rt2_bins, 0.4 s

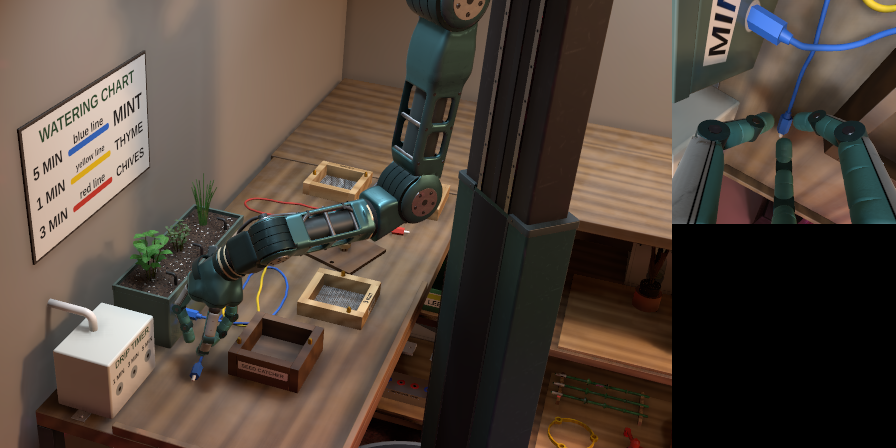R 468 -21 57, 22 -3 -98, -69 70 -18, 24, tips 0 -21 152, 17 10 153, -18 10 153. Base. Camera 838 1218 1042, -38 -78 -50, -91 41 6

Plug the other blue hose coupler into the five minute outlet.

0 128 128 125 126 125 149 213 128 128 128 128 128 128 128 128 128 128 128 128
